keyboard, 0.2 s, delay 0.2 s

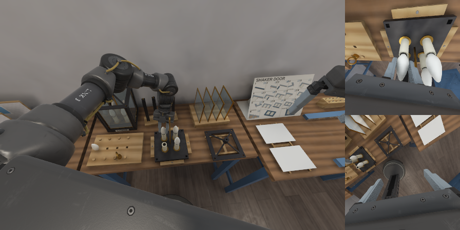R 392 267 215, 0 100 0, 97 0 -25, 110. L -54 643 388, -8 90 -42, 98 0 -19, 30. Base. Head 14 52. Camera 773, 0 79 62, 100 0 0

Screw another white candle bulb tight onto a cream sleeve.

L> e7 z15
